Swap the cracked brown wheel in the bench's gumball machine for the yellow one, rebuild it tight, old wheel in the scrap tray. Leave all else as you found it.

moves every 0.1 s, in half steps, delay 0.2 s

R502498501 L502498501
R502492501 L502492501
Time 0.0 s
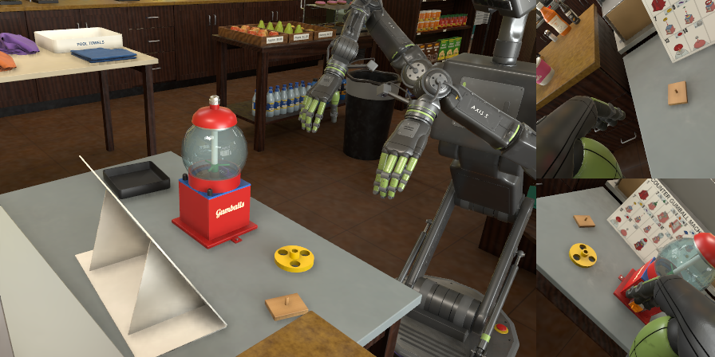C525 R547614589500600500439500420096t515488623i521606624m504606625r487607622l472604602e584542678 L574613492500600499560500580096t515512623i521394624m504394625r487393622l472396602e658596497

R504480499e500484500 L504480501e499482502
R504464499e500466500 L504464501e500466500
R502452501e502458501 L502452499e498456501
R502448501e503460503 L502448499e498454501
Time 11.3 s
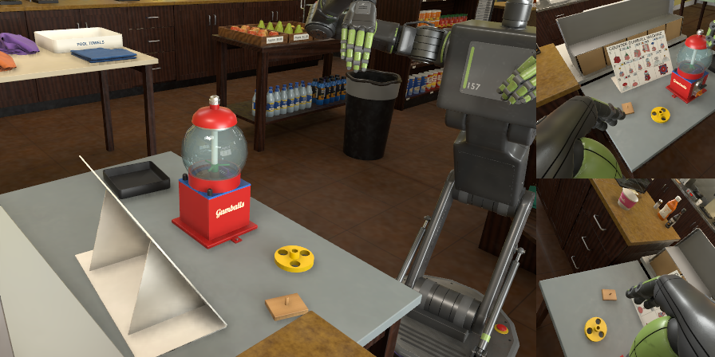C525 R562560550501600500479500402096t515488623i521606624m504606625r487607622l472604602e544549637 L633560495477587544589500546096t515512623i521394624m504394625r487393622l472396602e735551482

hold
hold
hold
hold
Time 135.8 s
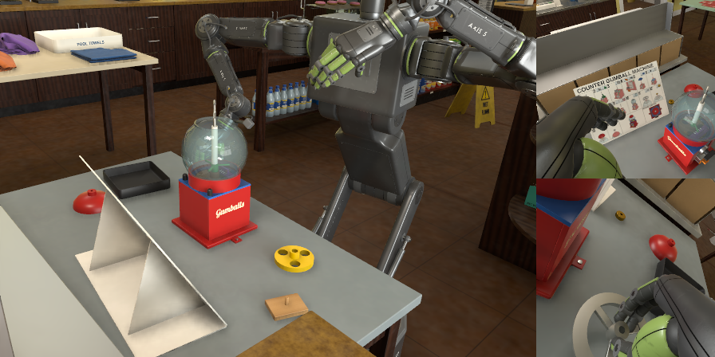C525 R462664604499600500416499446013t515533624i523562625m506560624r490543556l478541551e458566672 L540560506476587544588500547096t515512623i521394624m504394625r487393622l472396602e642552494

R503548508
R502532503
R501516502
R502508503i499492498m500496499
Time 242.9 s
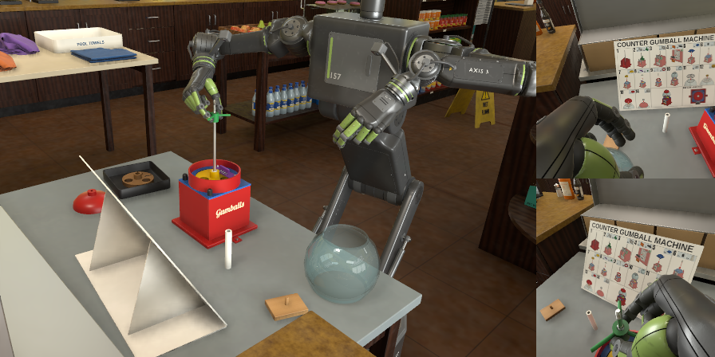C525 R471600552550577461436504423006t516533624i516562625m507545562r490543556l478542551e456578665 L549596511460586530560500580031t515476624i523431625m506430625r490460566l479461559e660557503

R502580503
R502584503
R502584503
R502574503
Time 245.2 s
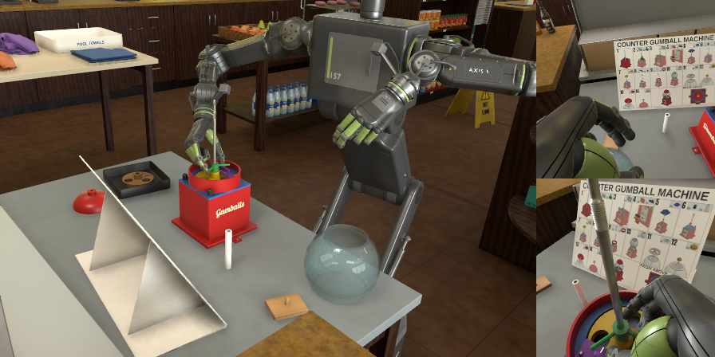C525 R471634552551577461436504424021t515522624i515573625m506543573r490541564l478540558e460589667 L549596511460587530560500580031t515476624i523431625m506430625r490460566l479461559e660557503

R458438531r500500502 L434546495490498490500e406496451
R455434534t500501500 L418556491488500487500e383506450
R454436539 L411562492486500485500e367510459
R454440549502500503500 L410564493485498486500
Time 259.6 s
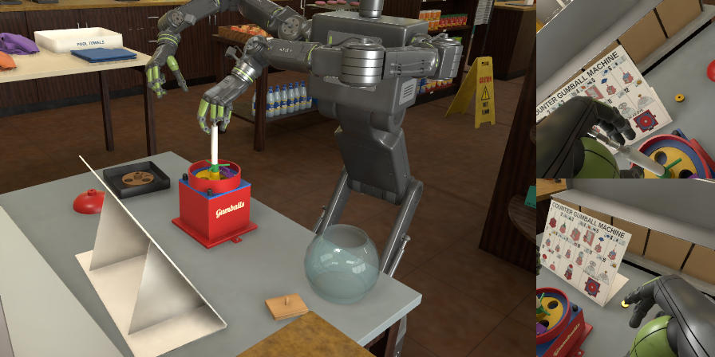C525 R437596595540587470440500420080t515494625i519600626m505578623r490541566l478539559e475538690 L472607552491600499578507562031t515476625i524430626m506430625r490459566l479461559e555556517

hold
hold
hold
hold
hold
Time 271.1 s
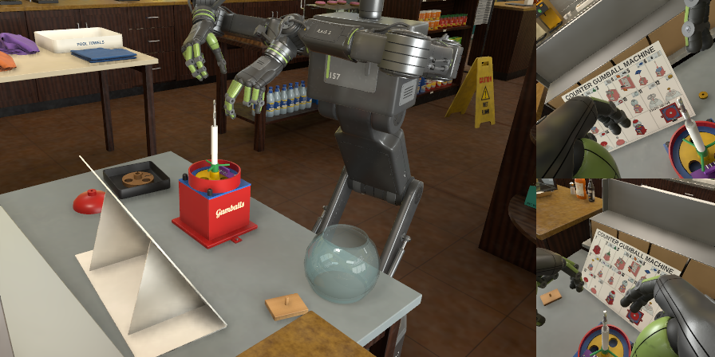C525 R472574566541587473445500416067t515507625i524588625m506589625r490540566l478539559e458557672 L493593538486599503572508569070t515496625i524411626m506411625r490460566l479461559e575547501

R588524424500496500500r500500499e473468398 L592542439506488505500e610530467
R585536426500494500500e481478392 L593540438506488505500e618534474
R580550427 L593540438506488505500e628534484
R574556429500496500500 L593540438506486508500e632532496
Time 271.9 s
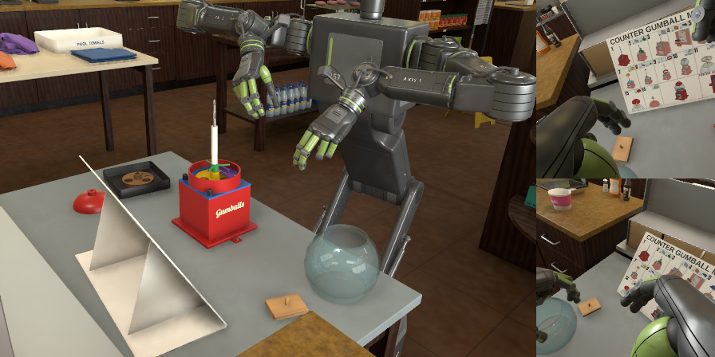C525 R505586534544587476451501413070t515505625i524589625m506589625r490540566l478539559e449550626 L531610512474596509558508581070t515496625i524411626m506411625r490460566l479461559e628563490

R528584457500496500500 L592540439506488508500
R520586460500496500500e516552451 L590540440505488506500
R515592464500496500500e518554457 L590542440505486506500
R512590466498496501500e518556464 L587542440506486508500
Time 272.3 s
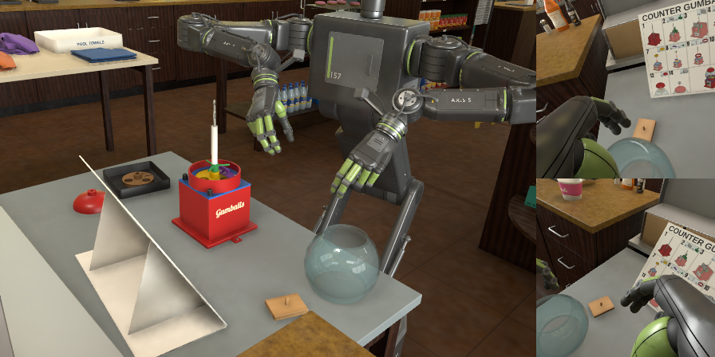C525 R516606521545587478455500411070t515505625i524589625m506589625r490540566l478539559e451560610 L553621497468594511549507587070t515496625i524411626m506411625r490460566l479461559e656565501

R510592467e520560467 L582554443506486508500
R510590467498498501500e523558470 L571568452506486508500
R510592467500496500500e527558470 L554588465506486508500
R510592467500496500500e532558469 L535604476508486507500
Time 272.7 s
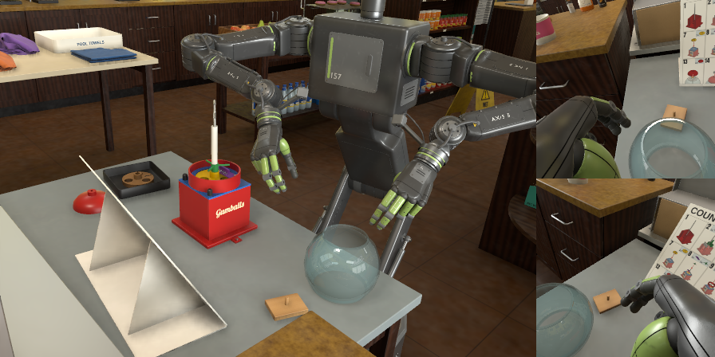C525 R519624513545587479457501410070t515505625i524589625m506589625r490540566l478539559e456572601 L570630485462592512541505591070t515496625i524411626m506411625r490460566l479461559e672564513

R511592464497496500500e536558471 L516610491508486507500
R511590464e540556470 L504608499506486508500
R510588467498498501500 L500588503505490506500
R510582470500496500500 L500562503502492503500
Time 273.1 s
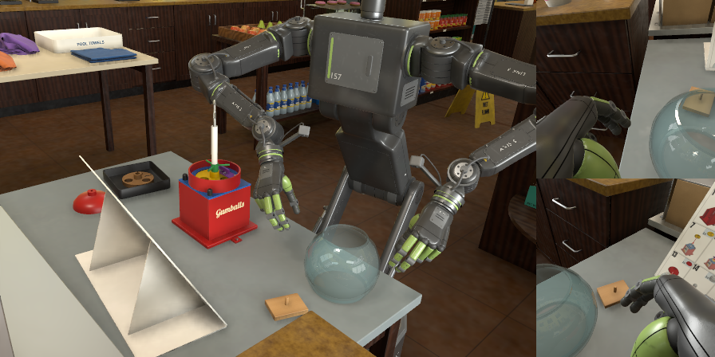C525 R522647504546587480460500408070t515505625i524589625m506589625r490540566l478539559e462584594 L581654478455589513530501595070t515496625i524411626m506411625r490460566l479461559e670568512

R508562477 L500528503
R506542485498500501500 L500506503
R502518493
R500504500
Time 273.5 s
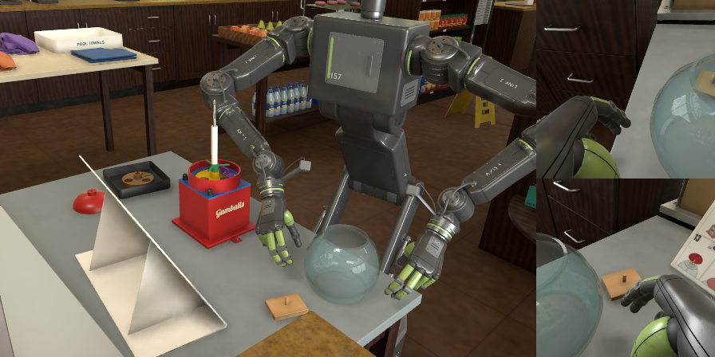C525 R525664497547587482462501407070t515505625i524589625m506589625r490540566l478539559e471594589 L581668478452587513525500597070t515496625i524411626m506411625r490460566l479461559e665576509

hold
R500498503500500500500
hold
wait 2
R500496503 L497498502
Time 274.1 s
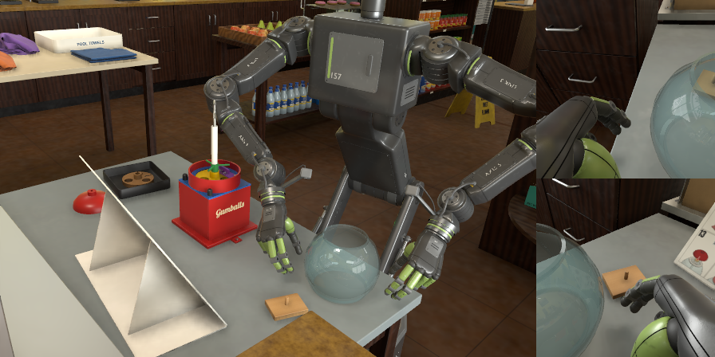C525 R525668496546587481462500407070t515505625i524589625m506589625r490540566l478539559e473597588 L581668478452587512524500597070t515496625i524411626m506411625r490460566l479461559e665576509

R498496504 L495496504
L497496502
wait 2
R518498494 L482498509
R533498488 L465498514
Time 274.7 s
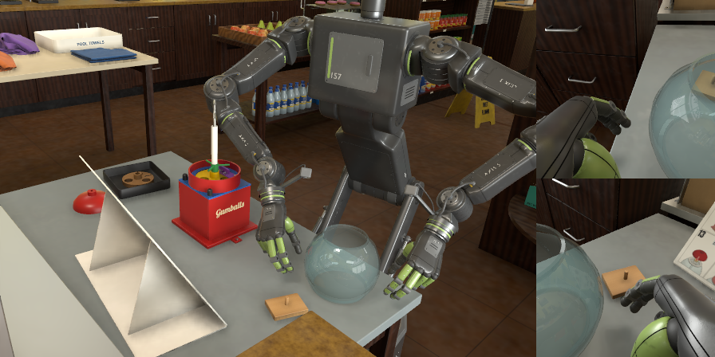C525 R525667496546587481462500407070t515505625i524589625m506589625r490540566l478539559e473596588 L580668478452587512525500597070t515496625i524411626m506411625r490460566l479461559e665576508

R534498489e522502479 L467498512
R521498494 L479498508
R515496496 L483496508
R513498498 L485496506
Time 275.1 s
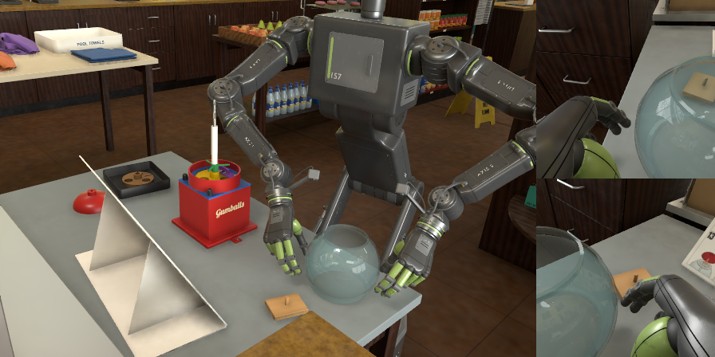C525 R530668494546587481462500407070t515505625i524589625m506589625r490540566l478539559e476597585 L575668479452587512525500597070t515496625i524411626m506411625r490460566l479461559e662578507

R510498500 L489498506
Lt502499500m500501500
Rt502499500 Lt502491500i500505500m500505500r500500499l500500499
Rt503499500 Lt503482500i500509500m500508499r500500497l500500497
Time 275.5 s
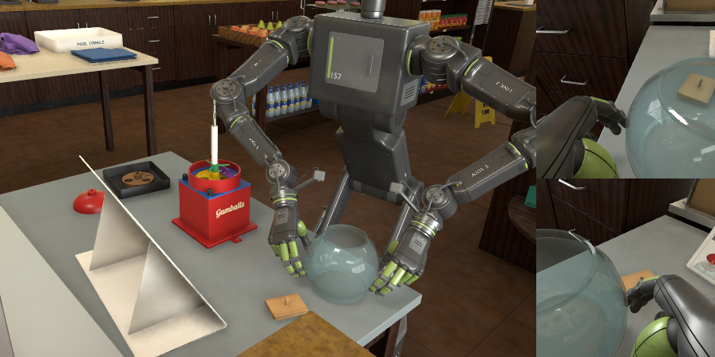C525 R532667493546587481462500408070t513505625i523590625m506589625r490540566l478539559e478598584 L572668480452587512524500597070t513496625i524410626m506411625r490460566l479461559e660579506

R506496501i501499500 L497496502t503481499i499510500m500508499l501500497
R507488502 L495488504t503489500i500506500m500502500r500500497
R507476502i502499500 L494474505t503497500i500503500m500497501r500500497l501499498
R508456501t503500499 L494456505t503502500i501500500m500495501l500500498
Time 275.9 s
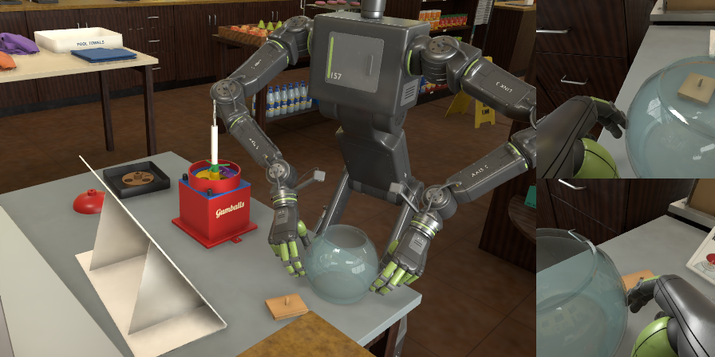C525 R532668493546587481461500408071t514504625i523590625m506589625r490540566l478539559e478598584 L572668480452587512524500597056t512487625i523414625m506418624r490460563l479460557e660579506

R507438502 L490440507t504504500m500496500r500500497l500500498
R500420510t503500500e472452499 L482422513500502503500t504504500i501499500m500497500r500499498l500499498
R490410520499500498500e462444509 L473408520500504503500t504504500l500499499
R477404530499502498500i503498501e456442521 L460402527501506502500t503504500i501498500m500498500r499499501l500500501
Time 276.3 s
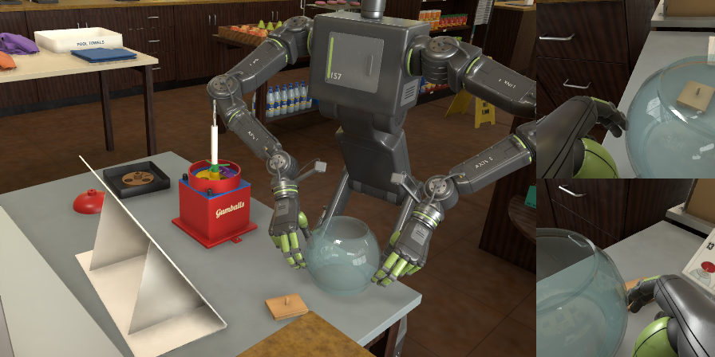C525 R532660493546587481461500408071t514504624i523590625m506589625r490540566l478539559e475594584 L572661480452587512524500597058t511487624i522414625m506415625r490460561l479460554e663575507

R469402538500504497500e453440530 L451402534501508502500t504504500l500501502
R466402541500506497500t504501500e453440538 L448404537501510502500i501498500r500500503l500501503
R466404541499504498500e459438538 L448404537500508500500t504503501
R466402541499504498500 L449404538498508501500r500500502
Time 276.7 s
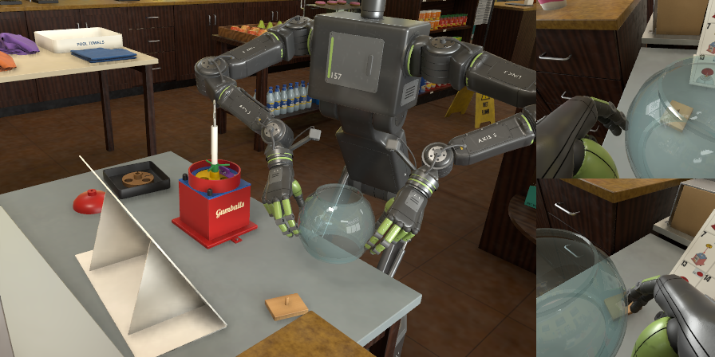C525 R526641498545587480459500409071t514504624i524590626m506589625r490540566l478539559e465582589 L565641485452587513526500596063t511491624i522414625m506412625r490459560l478460554e665569507

R466402541499504498500t505501501 L449404538500508503500m500499500l501500501e473478478
R466402541500504500500i501498500 L447404540501508502500r500500501e464474472
R466402541502504499500 L447404540500510500500i502499500r500500501e457474470
R466402541500504497500e489462526 L449404538500510500500l500500501e454470472
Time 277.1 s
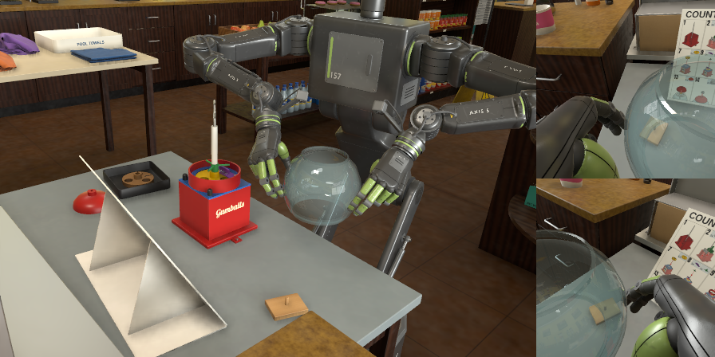C525 R518623506544587477455500411071t514504624i524589626m506589625r490540566l478539559e456569599 L557624490453587515530500595066t511493624i522412625m506412625r490459563l478460557e661565504

R466404541499504498500t504503501i501500500m500499500e482444556 L449404538501508502500e448466471
R464404542498504497500t502511501i500496500m500495500r500500499l500500499 L447404540501508502500r500500501e444460472
R461404542499504498500t502520499i499492500m500491499r500500497l501500497 L446406541500508503500
R459408546499506498500t503529497i499487500m500487498 L442410543498508501500
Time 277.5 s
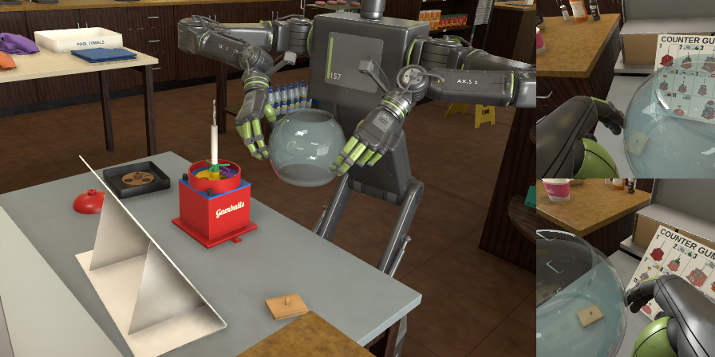C525 R509604514543587476451500413071t514503624i524589626m506589625r490540566l478539559e451557611 L547604497454587517535500594067t511493625i522411625m506411625r490459564l479460557e652559498

R454414549499506498500t504524498m500492499r500500497 L438416547500510500500t503501500
R446424555499506498500t505511499i501491500m500499500r500500497l501500498 L430426553501510502500
R440434560499506498500t506500500i501495500m500505501l500500498e498484581 L423436558501510502500e403450488
R435450566500506500500t506496501i501497500m500507501r500500497l500500498 L417450562501512502500e396452495
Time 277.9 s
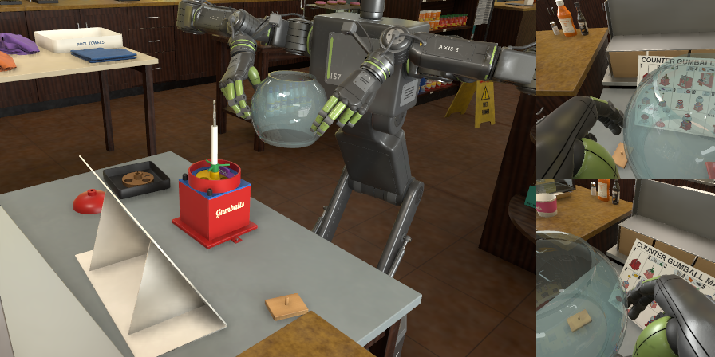C525 R497583525542587473446500416048t509519624i522587626m506577624r490540563l479539557e449549625 L534583506455587520540500592067t512493625i522410625m506411625r490459564l479460558e638549493

R432462569498506501500t506495501i501499500m500506501r500500497l500500498 L414462565500512503500
R430476570499506498500t506494501i502501500m500505501l500501498 L410476567500510503500
R428486571499506498500t506495500r499501499 L409484568501510502500
R428496571500506500500t506494500i502503500m500502500r499502500l500501500 L410494570501510502500e390482520
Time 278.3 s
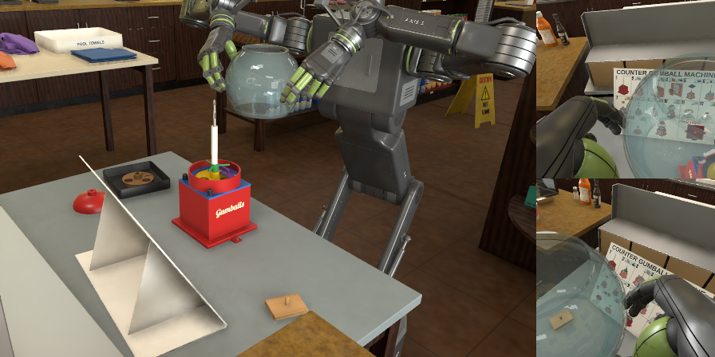C525 R482572539540587471441500419055t509515624i522585626m506584625r490540560l479539554e449548644 L517573517456587523546500589068t512493624i522410625m506411625r490459564l479460558e617540492

R429506568500506500500m500502500r500501502l500500502 L413504568500510503500e395488526
R438524561498506501500t505496501r500500503 L422524559500508503500e406506525
R451544552498506501500l501499503 L434546549501506502500e420522523
R469562536500504500500t506497501r500500502 L455562536e441532514
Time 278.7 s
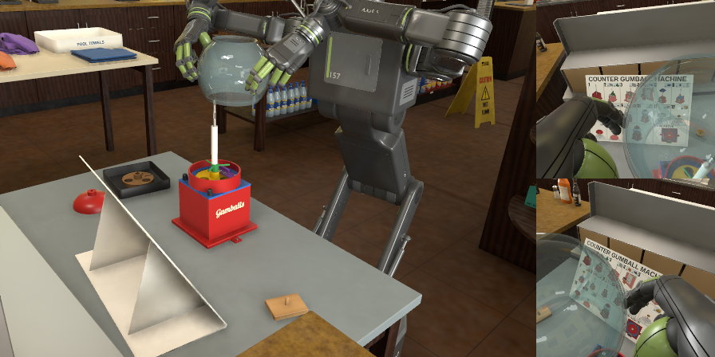C525 R466571553539587469438500422062t510510624i522586626m506587625r490541559l478541553e453553663 L501572529458587525550500586068t511494624i522410625m506411625r490459564l479460558e595536496

R486572518r500500502 L472572523502504503500e459542506
R500578507i501502500l500500501 L487578512e474546499
R508580501l500500501 L496580508e480546500
R510584500m500501500r500500501l500500501 L499584506
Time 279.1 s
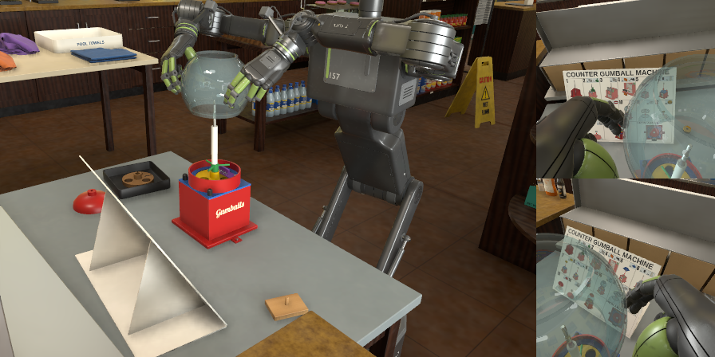C525 R454585563538587468435500424065t510508624i522587626m506588626r490541562l479540556e458559673 L488585538459587527554500584068t510494624i522410625m506411625r490459564l479460558e582542498

R510582500 L499582506
R510582500 L498582507
R509580498r500500501l500500501 L499580506e487552502
R509568498 L499568506e486540505
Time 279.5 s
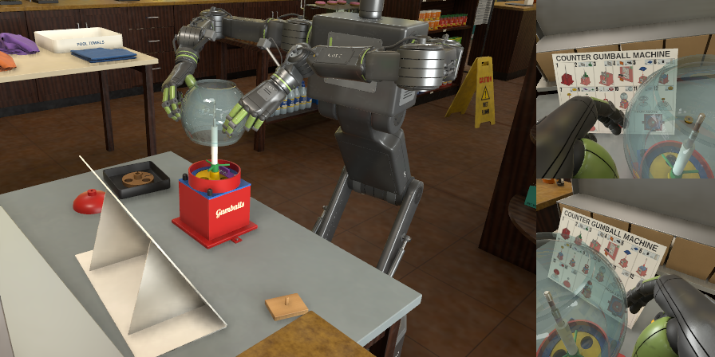C525 R454603563538587468435500424066t510507624i522588625m506589626r490541563l479540557e459561675 L488604538458587527554500584068t510494624i522411625m506411625r490459564l479460558e580553497

R509552498 L499552506
R512530499 L499530506
L499506506
hold
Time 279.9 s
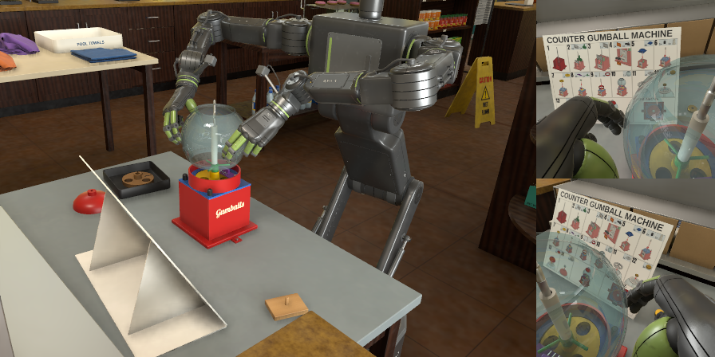C525 R454619563538587468435500424067t511507624i522588625m506589626r490541564l478539558e458563674 L488619539459587527554500584068t510494624i522411625m506411625r490459564l479460558e579562498

hold
R508506494499500496500 L497502502500500500500
R507516492 L497510500500500497500
R507516492 L497512500
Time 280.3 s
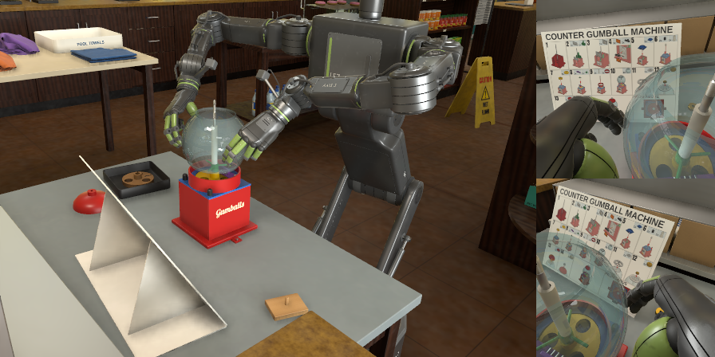C525 R454620563537587468434500424067t511507624i522588625m506589626r490541564l478539558e458563673 L488621539458587527554500584068t510494624i522411625m506411625r490459564l479460558e578563498

R506512495499500498500 L497510502
R508510497 L499510506
R510510497 L499510506
R510510497 L499510506
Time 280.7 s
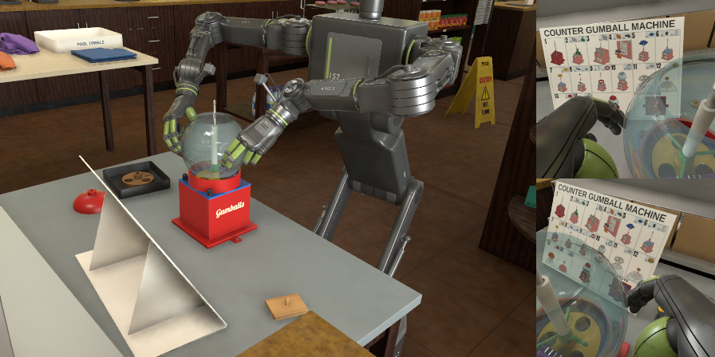C525 R454624563539586468434501425067t511507624i522589625m506589626r490541564l478539558e457563672 L487623538460588527554499584068t510494624i523411625m506411625r490459564l479460558e578565498

R508508497 L499510506
R508504497
L498500504
hold
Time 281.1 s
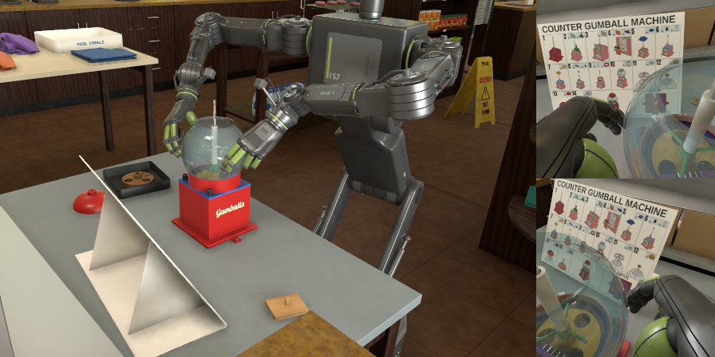C525 R454627563539586467434502425067t510507624i522589625m506589626r490541564l478539558e457564671 L487626538460588527554499584068t510494624i523411625m506411625r490459564l479460558e578567498

hold
R500498503 L506496501
R493498510 L512496496e508494497
R491498512 L512496493e508492497
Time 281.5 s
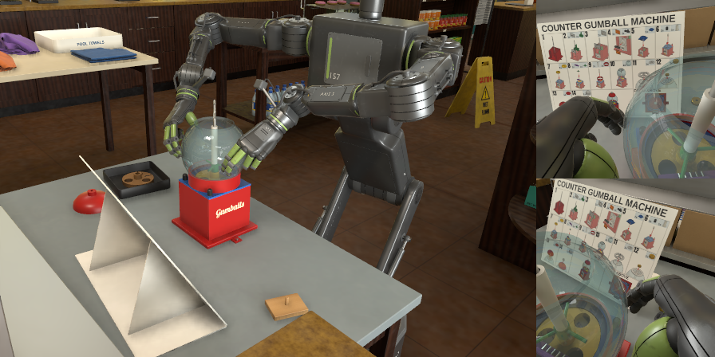C525 R454627563539586467434501425067t511507625i522589625m506589626r490541564l478539558e457564671 L488627538460588527554499584068t511494624i523411625m506411625r490459564l479460558e578567498

R492496509t501498500r500500502l500500501 L512496493500500500500
R487492512 L519492488t501501500m500499500r500500502l500500501
R481482514 L522482486
R488486511 L517486490
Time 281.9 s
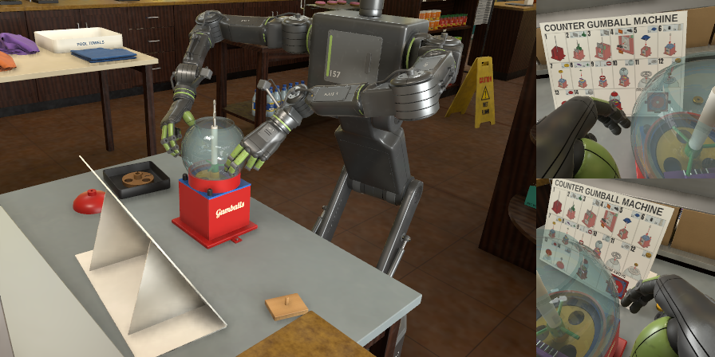C525 R452627565540586467435502424069t515505625i523589625m506589626r490541565l478539559e457562672 L490627537460588527554499584068t515494625i524411625m506411625r490459564l479460558e580566497

Lt500501500l500501501
hold
hold
Ll501500500
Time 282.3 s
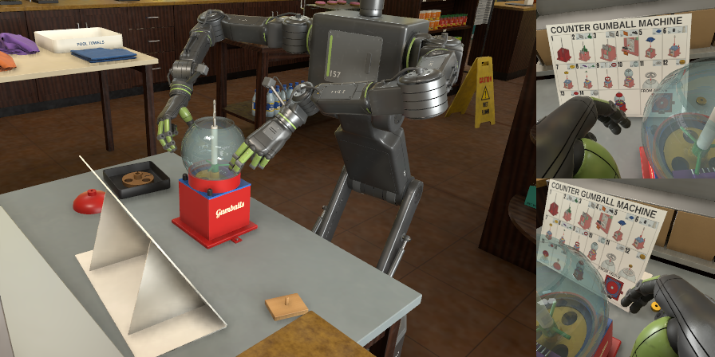C525 R449625567540586467435502424070t515504625i523589625m506589626r490541566l478539559e459562674 L492625535460587527554499584069t515495625i524411625m506411625r490459566l478461559e583565496

hold
R506496498 L504498499
hold
L504500499
hold
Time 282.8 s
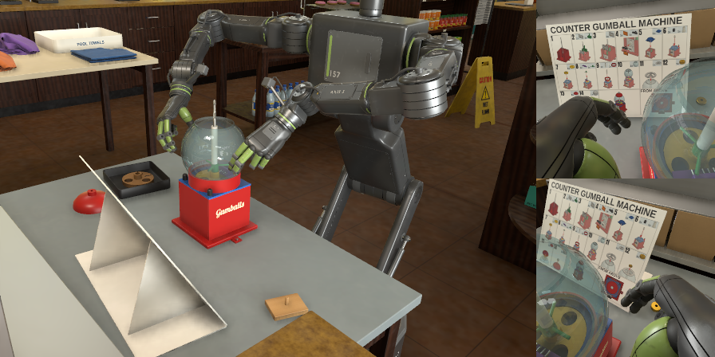C525 R449625566540586467435502424070t515504625i523589625m506589626r490541566l478539559e458562674 L492625535460588527554499584070t515495625i524411625m506411625r490459566l479461560e583565496

hold
R513514520506504505500t500504500i500495500m500494500 L521488494
R523534540513508510500t500510500i500488500m500488500 L539478486
R534554562520512517500m500488500 L562466476501502502500
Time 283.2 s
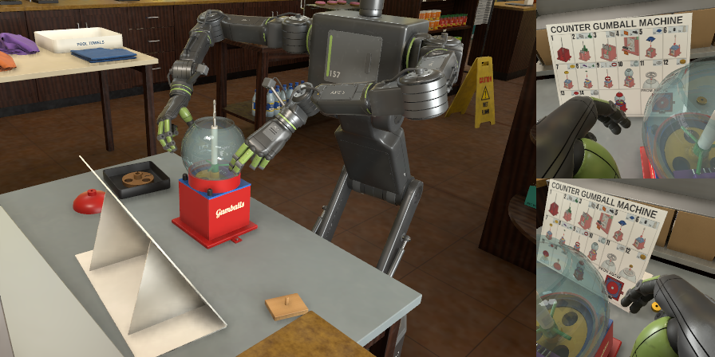C525 R449625566540586467435502424070t515504625i523589625m506589626r490541566l478539559e458562674 L492625534460588527554499584070t515495625i524411625m506411625r490459566l479461560e584565495

R539566576526514521500t500510500i500489500m500489500 L579460468500504503500e585466474
R541572584527516522500t500509500i500495500m500494500 L591456464
R539576586528516524500t500499500i500499500m500499500 L594452462500504500500
R538576584528516527500t501511498i500493499m500493498r500500499l501500499 L594450462e625462494
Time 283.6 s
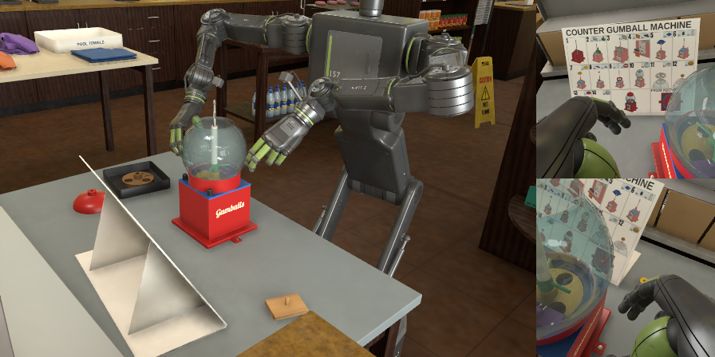C525 R454637579527594477428504431048t515514625i523577626m506576626r490541566l478539559e462562679 L504619529459587528555499583070t515495625i524411625m506411625r490459566l479461560e597560491

R536570578526516525500t500503500i500498500m500499500r500499500l501500500 L594452459500504500500e630464507
R527552560520514520500t501518496i500492498m500492497r500500499l501500499 L596452461500504500500e636474521
R517536540514508512500t499499500i500502500m500503500r500499500l500500501 L596454461501504502500e638480537
R510518523508504507500 L589454466
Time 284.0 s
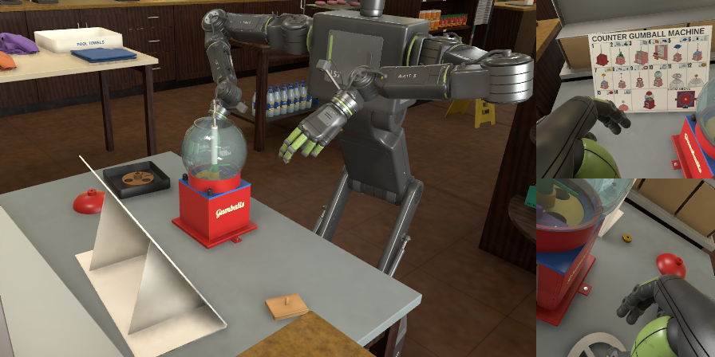C525 R461654598506600494419502442033t516523624i523571625m506570625r490541566l479539559e462563679 L525608521460587528557500582070t515495625i524411625m506411625r490459566l479461560e624553490

Rm500504502 L580458470500504500500
L559470476500504500500
Rr500501500 L538480484
L517490492
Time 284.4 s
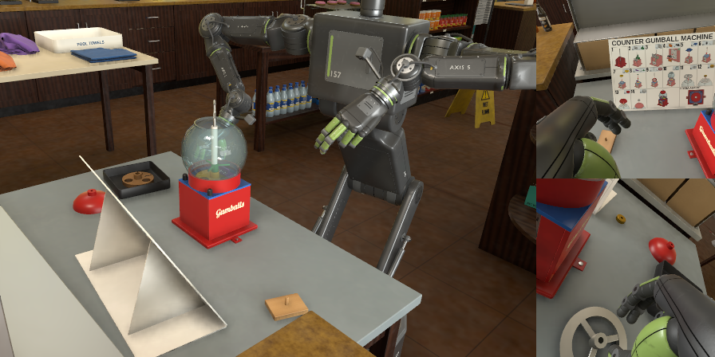C525 R463659604500600499416500446035t515523624i523572625m506572625r490540566l479539560e460566676 L544599513460587530559500581070t515495625i524411625m506411625r490459566l479461560e653551499

hold
hold
hold
hold
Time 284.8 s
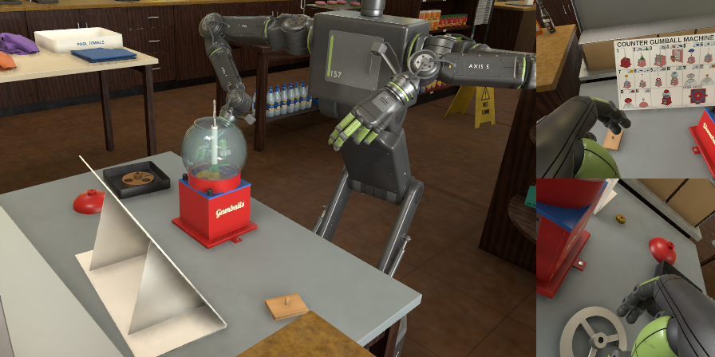C525 R463659604500600500416500445036t514522624i523572625m506572626r490540566l479539560e460566676 L549596511460586530560500580070t515495625i524411625m506411625r490459566l479461560e659552503

hold
hold
R500500500 L502500499
hold
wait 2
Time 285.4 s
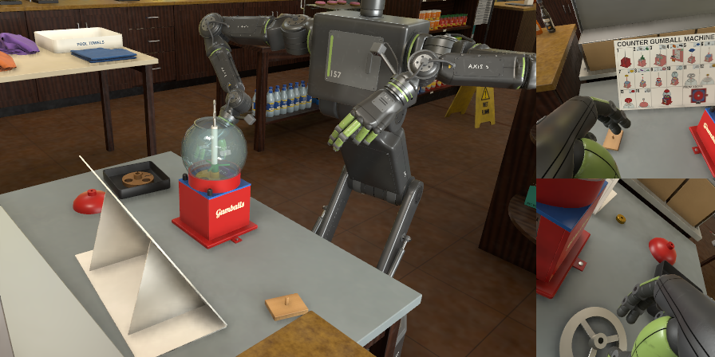C525 R463659604500600500416500445036t514522624i523572625m506572626r490540566l479540560e460566676 L549596511460587530560500580070t515495625i524411625m506410625r490459566l479461560e659552503

R500522503
R498546504
R498552504
R498548501
R500544503503500500500
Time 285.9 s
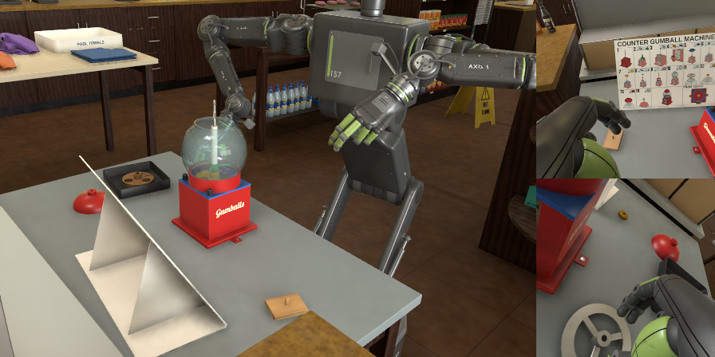C525 R463664604500600500416500445036t514522624i523572625m506572626r490540566l479540560e459568673 L549596511460587530560500580070t515495625i524411625m506411625r490459566l479461560e659552503

R500538503
R501522502500500500500
hold
hold
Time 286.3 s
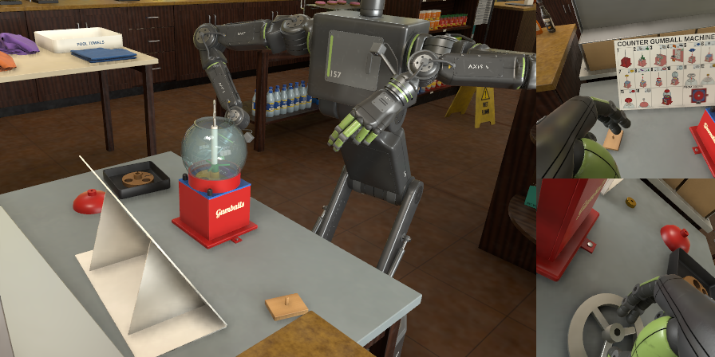C525 R462674604500600501416500446036t514522624i523572625m506572626r490540566l479540560e456573667 L549596511460587530560500580070t515495625i524411625m506411625r490459566l479461560e659552503

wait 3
R500498500
hold
hold
R500498500t501511501i500489501m500488500
hold
Rt500512500i500488500m500487500
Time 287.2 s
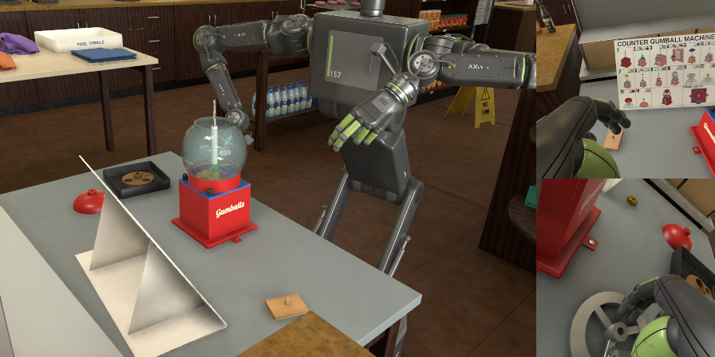C525 R462675604500600500416500445036t514522624i523572625m506572626r490540566l479540560e456574667 L549596511460587530560500580070t515495625i524411625m506411625r490459566l479461560e659552503

Rt500504499i500497499m500498499
Rt501507497i500496498m500498498r500500498l500500498
Rt501513495i499494497m500496497r500500497
Rt502515495i499492497m500494497l501500497
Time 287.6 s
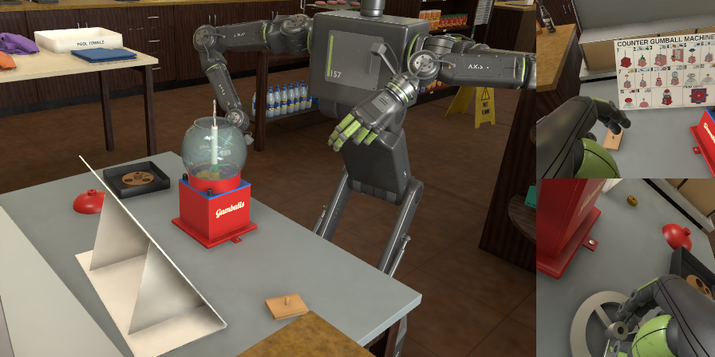C525 R462675604500600500416500445015t515531625i524562626m506560626r490540566l479540560e456574667 L549596511460587530560500580070t515495625i524411625m506411625r490459566l479461560e659552503

Rt502515495i498490497m500493497r500500497
Rr500500497l501501498
Rm499494498l500500498
Rr500500497l500500498
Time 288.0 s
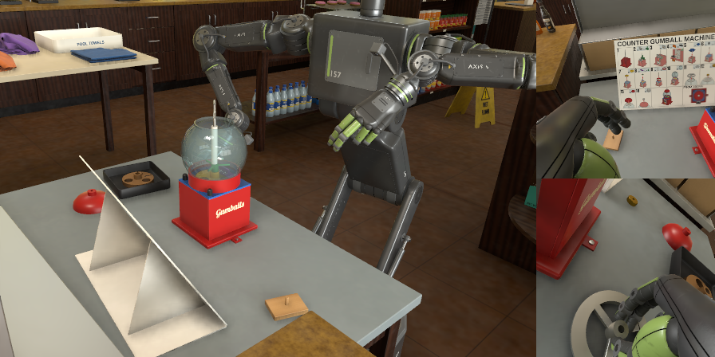C525 R462675604500600500416500445013t515533624i524562625m507559624r490540563l479540557e456574667 L549596511460587530560500580070t515495625i524411625m506411625r490459566l479461560e659552503

Rt501509497i499493498m500497499l500500498
Rr500500497l500501498
R500496500l500501498
R500494500r499501498l500501498
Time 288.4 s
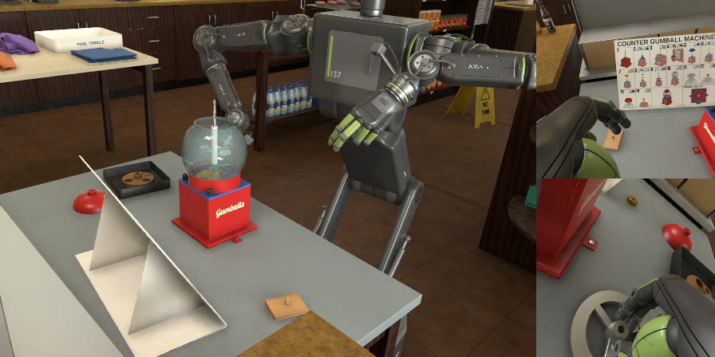C525 R462675604500600500416500445013t515533624i524562625m506558624r491540559l479540554e456574667 L549596511460587530560500580070t515495625i524411625m506411625r490459566l479461560e659552503

R501490502
R501486502
R502476499r500501499l500501499
R500460497
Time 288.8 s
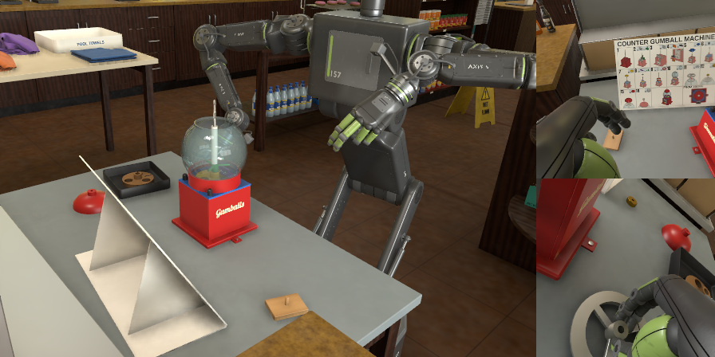C525 R462674604500600500416500445013t515532624i524562625m507559624r490541557l478541552e456573668 L549596511460587530560500580070t515495625i524411625m506411625r490459566l479461560e659552503

R497438492500502500500t502511497r500502499
R491414482500506500500t502512496i499492497m499496498
R485398474498510501500t502514496i499491497m499495498
R482388469498512501500t502515496
